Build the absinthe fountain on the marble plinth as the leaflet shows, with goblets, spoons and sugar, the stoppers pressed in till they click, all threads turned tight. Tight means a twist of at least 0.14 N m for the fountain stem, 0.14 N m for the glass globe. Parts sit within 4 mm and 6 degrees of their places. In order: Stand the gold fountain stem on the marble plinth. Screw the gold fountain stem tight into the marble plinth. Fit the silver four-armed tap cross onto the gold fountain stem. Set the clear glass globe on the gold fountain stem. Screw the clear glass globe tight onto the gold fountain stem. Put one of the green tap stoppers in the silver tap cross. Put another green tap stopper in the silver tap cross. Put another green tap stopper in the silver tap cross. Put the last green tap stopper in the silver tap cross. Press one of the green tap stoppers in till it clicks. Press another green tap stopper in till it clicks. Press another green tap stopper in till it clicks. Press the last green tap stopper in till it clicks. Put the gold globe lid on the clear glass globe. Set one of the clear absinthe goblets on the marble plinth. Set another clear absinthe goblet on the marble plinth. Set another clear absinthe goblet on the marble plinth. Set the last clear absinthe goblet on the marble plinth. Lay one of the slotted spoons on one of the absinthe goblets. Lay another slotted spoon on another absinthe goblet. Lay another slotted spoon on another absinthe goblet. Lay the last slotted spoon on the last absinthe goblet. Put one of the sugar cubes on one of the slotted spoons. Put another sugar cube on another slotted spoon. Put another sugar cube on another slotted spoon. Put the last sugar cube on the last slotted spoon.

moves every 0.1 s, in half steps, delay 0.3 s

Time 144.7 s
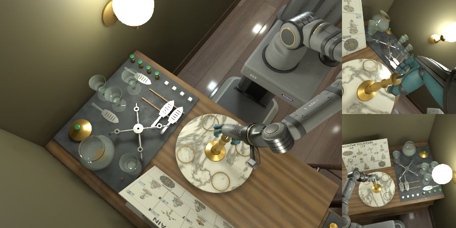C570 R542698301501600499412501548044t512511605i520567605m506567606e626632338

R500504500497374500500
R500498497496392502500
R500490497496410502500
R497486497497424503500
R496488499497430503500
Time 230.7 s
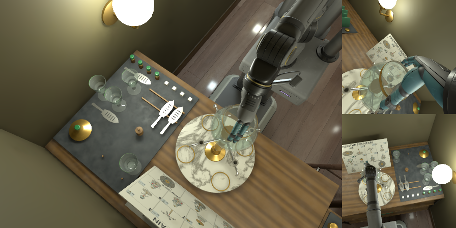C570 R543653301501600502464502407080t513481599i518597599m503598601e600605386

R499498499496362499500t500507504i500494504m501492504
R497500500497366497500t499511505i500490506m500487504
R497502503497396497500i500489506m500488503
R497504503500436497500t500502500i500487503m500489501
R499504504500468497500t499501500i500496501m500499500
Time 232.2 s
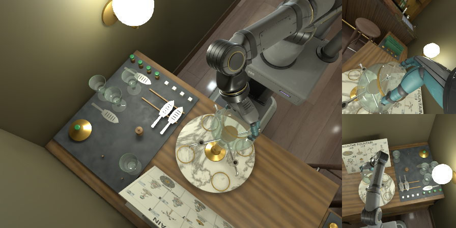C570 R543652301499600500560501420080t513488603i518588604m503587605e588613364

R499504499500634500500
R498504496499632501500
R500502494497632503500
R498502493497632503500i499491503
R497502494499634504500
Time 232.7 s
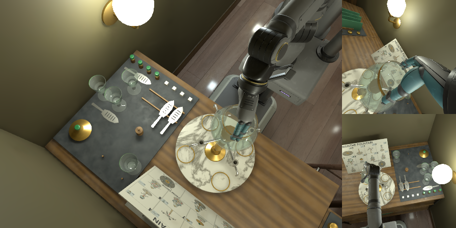C570 R543652301501600502462502407080t513489603i518590604m503588605e599605384

R497502494499638504500
R496502496499640504500
R496502496500640503500
R496504496500640503500
R497504497501640501500e499566358
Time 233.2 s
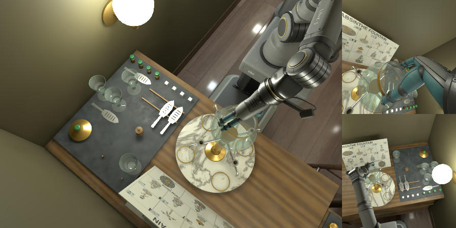C570 R543652301501600500403501474080t513489603i517590604m503588605e601605382

R496504499501638501500
R497504497501612501500t503512503i500493502
R497504497501570501500
hold
hold
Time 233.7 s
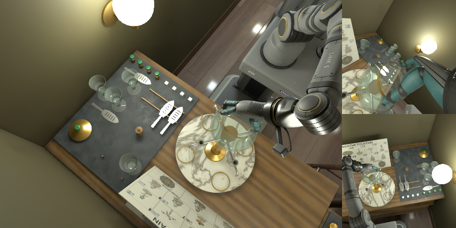C570 R542652301500600500423501564080t512488603i517589604m503587605e602615357

hold
hold
Rt503509502i500495501m500496500
R497504497500498500500t501503501i500499501m500499500
Rt500499500i500501500m500501500
R497504497500496500500t500498499i500501499m500501500
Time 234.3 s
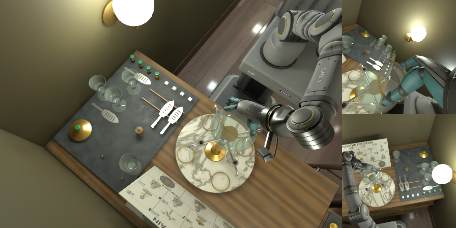C570 R542652301500600500439500579080t512488602i517590604m502587605e598621349

R497502497500496500500t500499500i500502499m500502500
R497502497500488500500t500499500i500503499m500503500
R499500499500454500500t501496498i501507496m501506497
R500500497500416500500t500492495i501512492m501509495
R501498499500386500500t501495496i501508494m501506496
R501498501500372500500t501499499i500502498
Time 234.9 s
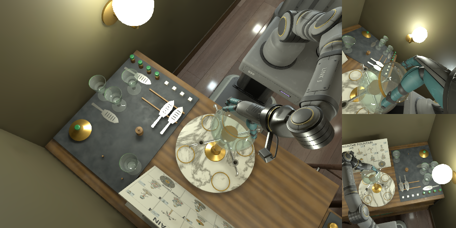C570 R542653301500600500435500576080t511485601i517592603m502591605e599621349

R503500500500366500500i500498501
R503500500499366499500t500502501i500497502
R504500498497364500500
R503500500497366500500
R501498501499368501500
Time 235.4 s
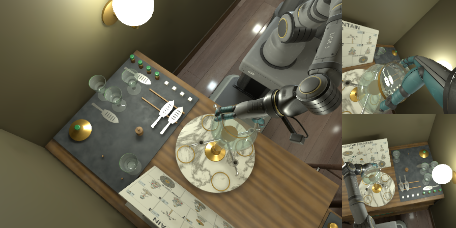C570 R542653301500600501401500517080t513480598i518599598m503598601e603609369

R499498501499370501500
R496498502497372500500
R496498502497372500500
R494496500496370502500
R496494499496366502500
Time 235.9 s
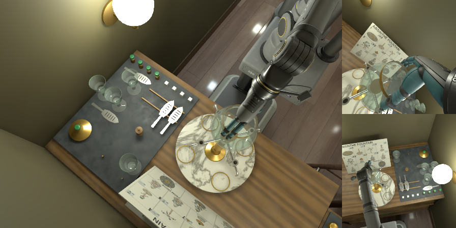C570 R543653301501600501428502431080t512481599i518597600m503598601e601605387

R497494497494364500500
R497496497496362499500i500498501m500498501
R499500499496362499500t500506503i500493504m500493504
R497502500497366497500t500510505i500489505m500488504e418570396
R497502503498396496500t500510504i500488504m500488503
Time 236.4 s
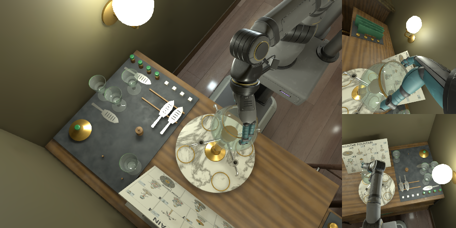C570 R543653301500600502509502400080t512481599i518597600m503598601e597606377

R497502503500434497500t500509503i500489502m500489501
Rt500503501i500502499m500498501
R499502504501486499500t500508502i500501500m500498501
Rt500512503i500497501m501496501
Rt500512503i500493502m501493501
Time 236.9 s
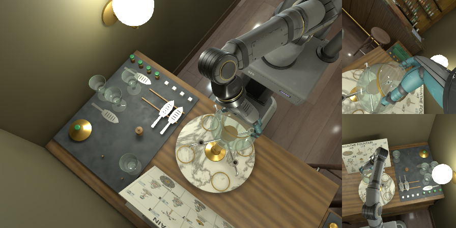C570 R543653301500600500578500437080t513487602i518587604m503587605e584617359

R500502500500532500500t501513503i500491503m501489500
R501502499501574501500t501514504i500490504
R501502499501612501500
R500502500500630500500t501516504i499491503m500492501
R499504501500636500500
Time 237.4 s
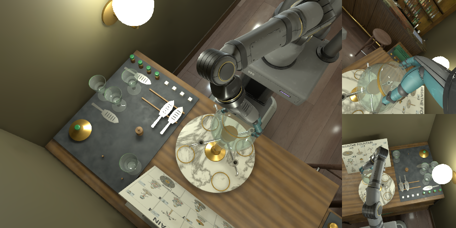C570 R543653301500600500580500439080t512489603i518589604m503588605e583618359

R499504501500638500500
R499506501500638500500
R500506500499634501500
R500504497499632501500
R498504496497630503500
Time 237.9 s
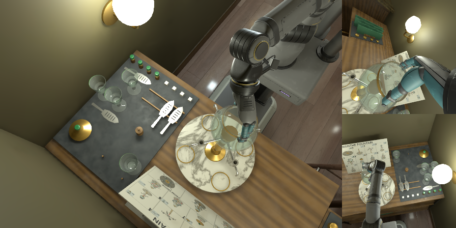C570 R543652301500600501498501400080t511488603i518589604m503587605e597607376

R498504496497632503500
R498504496499636504500
R497504494500638503500t503515504i499490503m501491501
R497504494500640503500
R496504496500640503500e518534376
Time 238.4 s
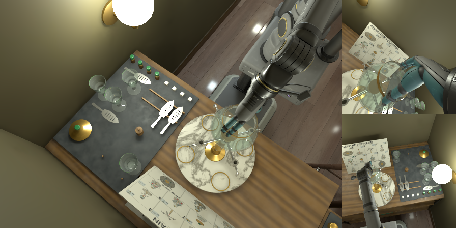C570 R543652301501600500420501440080t511489603i518590604m503588605e601605387

R497504497500640503500
R498504496500640503500
R497504497501638501500
R498506496501612501500
R498506496501570501500
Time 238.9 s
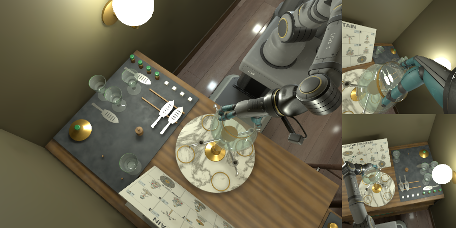C570 R542652301501600499405501531080t512487602i517588605m503586605e603609368

hold
hold
hold
Rt505517504m502493500
Rt503512504i500494502m501495500
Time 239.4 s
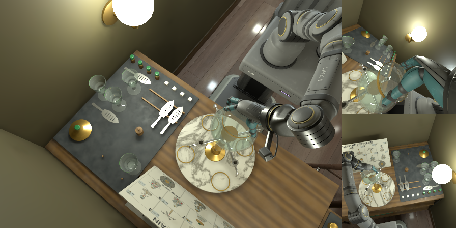C570 R542652301500600500438500578080t511487602i517588604m502587605e599621349

R498504496500498500500t501503501i500498500m500498500
Rt500499499i500501500m500501500
R497504497500496500500t500499500
R498504496500496500500t500499499i500502499m500502500
R497504497500496500500t500498499i500502499m500502500
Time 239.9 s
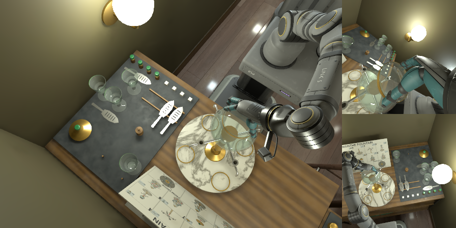C570 R542652301500600500439500579080t511487602i517589604m502587605e599621348

R497502497500486500500t501495497i500506496m501508497
R500500497500452500500t502493496i501510493m501509495
R500500497500412500500t502496498i502511493m501506497
R500498500500384500500t501500500i501504496m501503498
R501498501500370500500t501502501i501499500
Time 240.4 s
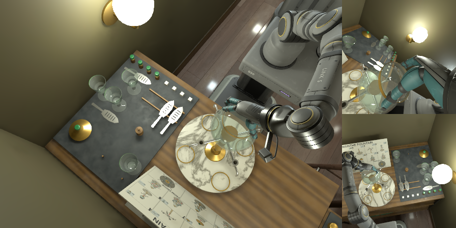C570 R542653301500600500435500576080t511482599i516593603m502593603e599621349

R503500500500366500500i500497502
R504500498499366499500
R504500498497366500500
R503500500497366500500
R501498501499368501500
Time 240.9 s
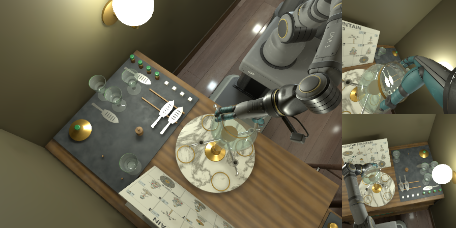C570 R542653301500600501400500505080t513481599i518598599m504598600e603608369

R499498501499370501500
R496498502499372501500
R496498502497372500500
R494496500497370500500
R496494499494366500500
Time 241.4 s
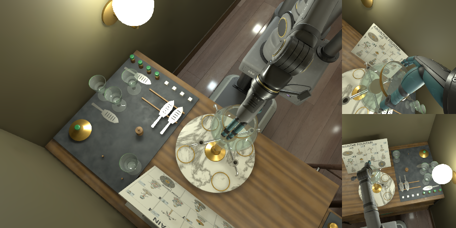C570 R544653301501600502435502424080t513481599i518597599m504598600e601604387

R497494497494364500500
R497496497496362499500t500503501i500498501m500498501
R499500499496362499500t500508504i500493504m500492504e428560386
R497502500497366497500t500512505i500489506m500488505
R497504503498398496500i500489504m500488503
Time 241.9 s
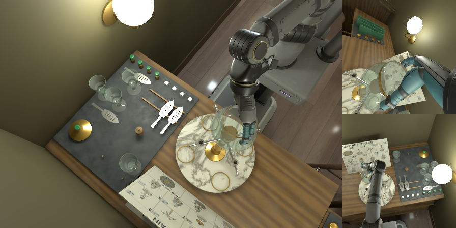C570 R543653301500600502519502402080t513481599i518597599m504598600e597607376

R497504503500438497500t500502500i500488502m500489501
Rt499504501i500499500m500502500
R499502504501488499500t499510503i500499501m500501501
R497502503501494499500t499516504i500496502m500500501
R499502501500500500500i500492503m500496501
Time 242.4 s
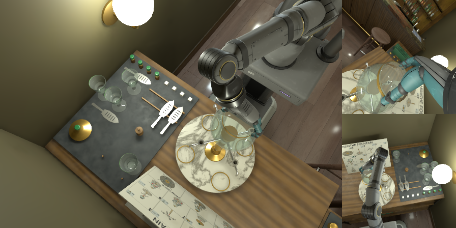C570 R543653301500600499579500439080t514486602i518587604m504587604e584618359

R501502499501536501500t501512503i500490503m500495501
R501502499501578501500
R501502499501614499500i499490503
R500504500501630499500t501514503i499492502
R500504500500636500500
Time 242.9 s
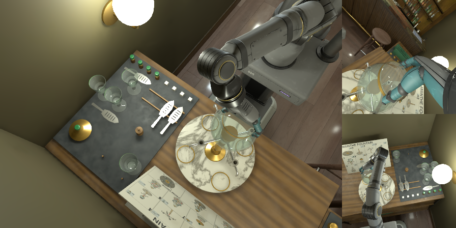C570 R543653301500600500576500435080t512489603i518590604m504589605e583618359

R499504499500636500500
R499504499500636500500
R498504496499634501500
R498502496499632501500
R498502493497630503500t502511503i500490503
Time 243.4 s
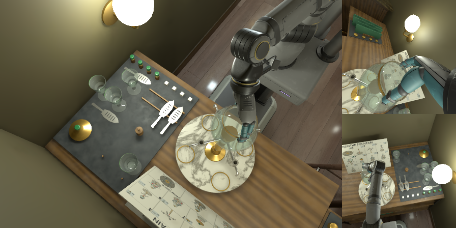C570 R543653301500600501496501400080t512490603i517590604m503590605e598607377

R497502494499632504500
R495502493499634504500
R494502495499638504500
R496502496500640503500
R494502497502640504500e524536373
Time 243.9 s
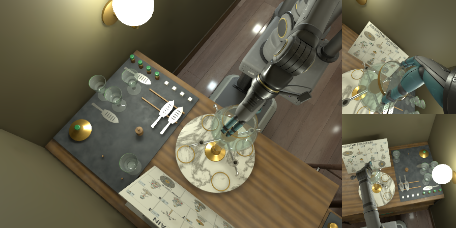C570 R543653301502600501419502442080t512489603i518590604m503590605e601605387

R496502499503640503500
R497502497503640503500
R497502497503638503500
R497504497501608501500
R499504499501566501500t504514504i500493502m500497500
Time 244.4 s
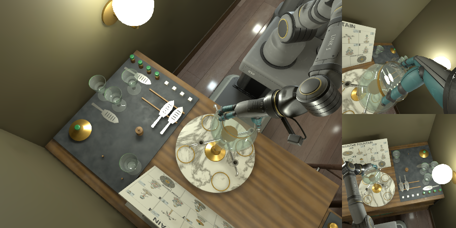C570 R542653301501600499406501533080t512488603i517588604m503589605e604609367

R499504499
hold
hold
hold
Rt502509503i500494502m500498500
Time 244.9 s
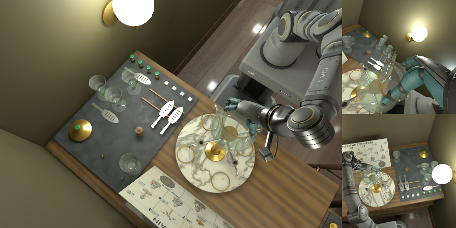C570 R542653301500600499438501578080t512488603i517589604m503589605e600621348

R496504499501498501500t501502501i500499501m500499500
Rt500499500i500501500m500501500
R496504499503496500500t500499499i500500499
Rt500499500i500501499m500502499
R499502499501488499500t501498499i500502498m500503498
R499500499500454500500t500493496i501508495m500507496
R500500497500412500500t501493496i502512492
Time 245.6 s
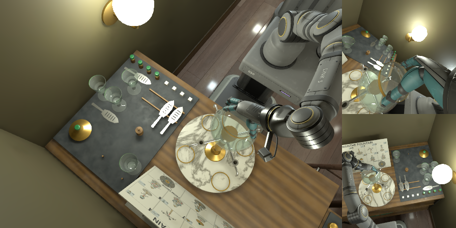C570 R542653301500600499438500579080t512487602i517591603m503590605e600621348

R501500499500382500500t500496498i502512491
R503500500500366500500t500500499i501503497
R503500500500360500500i500497502
R503500500500360500500t500501500
R503500500499360501500i500496502
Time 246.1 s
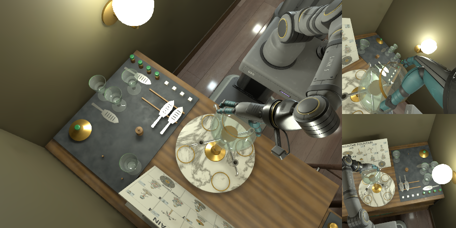C570 R542653300500600500414500550080t513480599i518601598m503597601e604614358

R503500500497360500500
R501498501497364500500
R499498501497368500500
R496498502497372500500
R496498502497374500500
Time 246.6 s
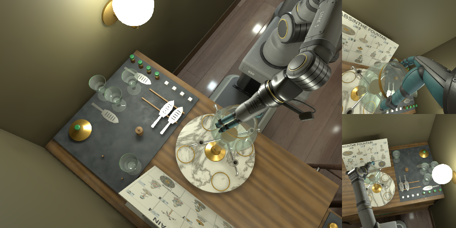C570 R543653300501600501406501466080t512481599i518597599m503598601e601605383

R494496500496370502500
R497494497494364500500
R497494497494360500500
R497496497496358499500i500502499m501499500
R496500499497358497500t500505503i500496503m501494504
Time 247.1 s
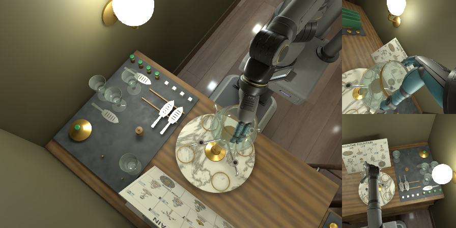C570 R543654301501600502469502405080t512481599i518597599m503598601e599605383

R496502502499358499500t500510505i500490505m500488504
R496504504500384497500t500510505i500489506m500488504e418576420
R497504506500424497500t500509504i500489504m500488502
Rt499501500i500501499m500499500
R499504504501484499500t500506502i500499500m500498500
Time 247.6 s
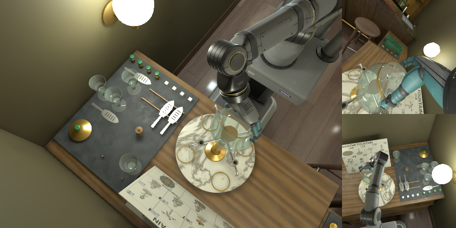C570 R543653301499600500567501426080t512485601i518594602m504592604e587614362

R497504503501492499500t501512503i500496501m500496500
Rt502514504i500493502m500494501
R500502500501524499500
R500502500501566499500i500493502m500493501
R500502500500604500500t501513503
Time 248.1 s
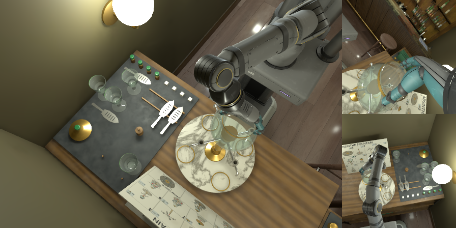C570 R543653301500600500588500453080t512488603i518590603m503588605e580621356

R500502500500626500500
R500502500500636500500
R500502500500638500500
R500504500500638500500
R500504500500634500500
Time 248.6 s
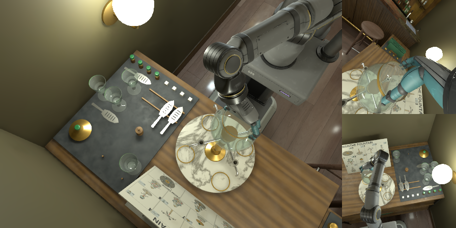C570 R543653301499600500559500419080t513488603i518589603m503587605e589613363

R500504497497632500500
R498502496496628502500
R497502494497628503500
R497502494497630503500
R497500494500634503500
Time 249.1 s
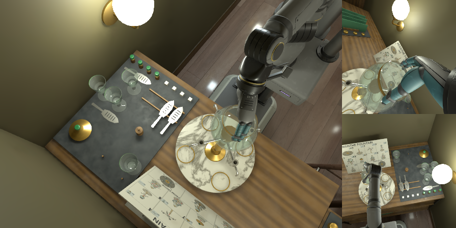C570 R543653301501600502469502405080t512490603i518590603m503589605e600605385

R496500496500638503500
R496502496500640503500e526522391
R496502496502640504500
R494500497502640504500
R496500499502640504500
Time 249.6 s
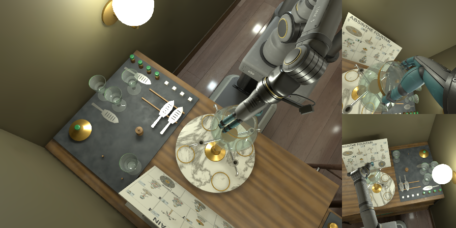C570 R543653301502600500406502465080t512489603i518590603m503588605e602605382

R496502499500624503500t506512503i499494502m500493501
R499502499501584501500
Rt510512504
hold
R497504500501510501500t514512504i497495502
